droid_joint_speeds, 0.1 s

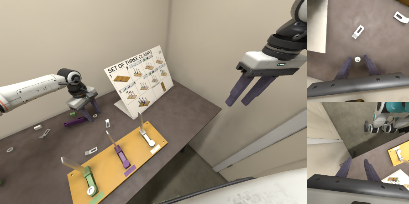R joints 109 80 -83 119 -74 110 -130, 339 -370 1068, 0 0 -100, 15 99 0, 50. L joints 85 29 -99 63 -89 78 -90, 584 230 843, 0 1 -100, -84 55 0, 50. Torso joints 367. Base. Camera 149 -18 1337, 68 -15 -72, -22 -97 0

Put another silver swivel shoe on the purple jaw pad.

[0.00, 0.00, 0.00, 0.00, 0.00, 0.00, 0.00, 0.61, 0.00, 0.04, 0.00, 0.08, -0.03, -0.04, 0.04, 0.92, 0.000, 0.000, 0.000, 0.00]
